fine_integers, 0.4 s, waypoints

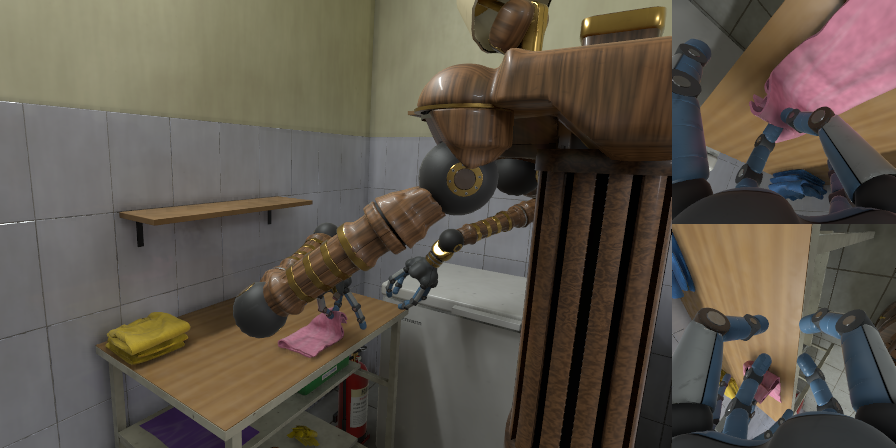R 455 -353 87, 57 14 -81, -63 70 -32, 60, tips 0 -40 179, 39 0 179, 0 40 179, -39 0 179. L 567 -92 85, 10 -27 -96, -1 96 -27, 4, tips 0 8 178, 115 0 177, 0 -16 180, -115 0 177. Base. Camera -132 897 592, 56 -81 -17, -82 -58 3
45507,-35297,8748,-10138,23067,-1395,6041,0,-3989,17906,3936,21,17864,20,4012,17874,-3940,42,17862,56724,-9239,8493,-307,30105,-4172,425,0,793,17843,11542,-15,17697,-18,-1592,17961,-11538,22,17685,0,0,0

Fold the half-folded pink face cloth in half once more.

45535,-35315,8711,-10096,23142,-1316,6010,0,-3998,17906,3868,22,17865,19,4022,17869,-3905,42,17896,56752,-8239,8693,-335,30063,-4602,0,0,15,17456,11504,-15,17714,-39,-136,17157,-11601,21,17687,-2,-4,-6
